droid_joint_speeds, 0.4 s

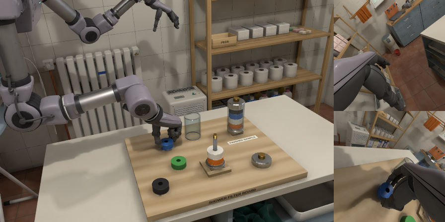R joints -11 -4 109 15 -67 -34, 396 -196 50, 0 0 -100, 87 49 0, 41, tips 15 18 124, 23 74 126, 5 73 125, -11 40 63, -27 37 57. L joints 29 27 96 26 -87 3, 592 425 295, 0 0 -100, -100 0 0, 96, tips 15 12 123, 26 -105 124, 5 -106 125, -16 -106 122, -40 -102 103. Torso joints 793. Base. Camera 212 -986 593, 21 86 -47, 96 -28 -8

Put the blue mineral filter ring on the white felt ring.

[0.20, 0.36, 0.21, 0.14, -0.31, 0.45, 0.73, 0.000, 0.003, 0.000, 0.000, -0.002, 0.000, 0.000, -0.003, 0.000, 0.000, 0.003, -0.010, 0.000, 0.000, -0.008, 0.00, 0.00, 0.00, 0.00, 0.00, 0.00, 0.00, 0.000, 0.000, 0.000, 0.000, 0.000, 0.000, 0.000, 0.000, 0.000, 0.000, 0.000, 0.000, 0.000, 0.000, 0.000, 0.000, 0.000, 0.000, 0.000]
